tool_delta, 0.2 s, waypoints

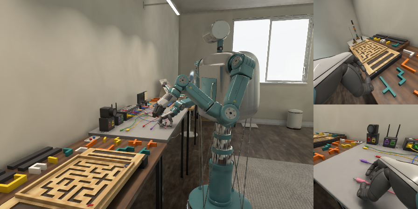R 59 429 1445, -7 77 -63, -99 0 11, 13, tips 18 27 106, 18 67 108, 6 44 74. L -4 246 1009, -38 91 18, 43 0 90, 10, tips 17 -29 106, 17 -65 108, 7 -44 74. Base. Camera 436, 0 18 98, 100 0 0

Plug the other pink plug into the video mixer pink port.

R499500513500500501500t500500500i500500499m500500499 L500500500500500500499t500499500i500500500m500500500 B500500500
